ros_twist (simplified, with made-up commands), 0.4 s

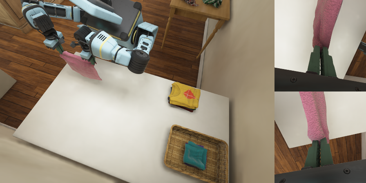R 412 -205 282, 0 -1 -100, 99 13 0, 4. L 385 32 285, 0 -1 -100, -99 -12 0, 4. Base. Camera 776 510 969, -43 -17 -88, -45 89 5

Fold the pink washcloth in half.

right_twist: {linear: {x: 0.042, y: 0.003, z: -0.057}, angular: {x: 0.00, y: 0.06, z: 0.00}}
right_gripper: {position: 0.001}
left_twist: {linear: {x: 0.042, y: 0.005, z: -0.058}, angular: {x: -0.01, y: 0.04, z: 0.00}}
left_gripper: {position: 0.005}
cmd_vel: {linear: {x: 0.000, y: 0.000}, angular: {z: 0.000}}
